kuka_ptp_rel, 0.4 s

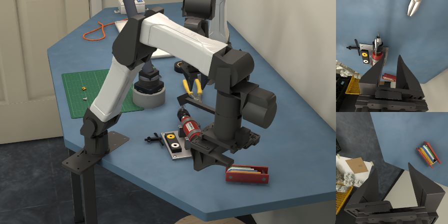R joints 0 27 72 83 89 2, 400 -294 117, -3 1 -100, 3 100 1, 75. L joints 69 16 88 70 97 29, 180 -13 113, 15 -7 -99, 63 77 4, 32. Camera 943 -1187 846, -51 70 -50, 80 60 1

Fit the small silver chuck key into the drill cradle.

L: PTP_REL {A1 0.87, A2 1.31, A3 -1.41, A4 0.47, A5 0.15, A6 0.00}
